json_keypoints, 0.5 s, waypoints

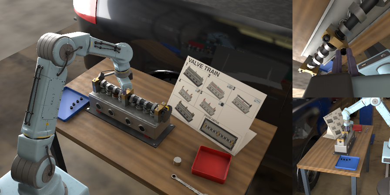R 579 24 195, 0 0 -100, -58 -81 0, 12. Base. Camera -224 -666 1030, 63 44 -64, 57 -82 0
{"arm": {"points": [578.7, 24.2, 314.7, 588.3, 36.8, 194.7, 569.6, 10.9, 194.7]}, "base": [0.0, 0.0, 0.000]}

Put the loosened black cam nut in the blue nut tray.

{"arm": {"points": [573.5, 25.0, 313.8, 569.0, 33.5, 193.8, 578.7, 15.9, 193.9]}, "base": [0.0, -0.1, 0.000]}
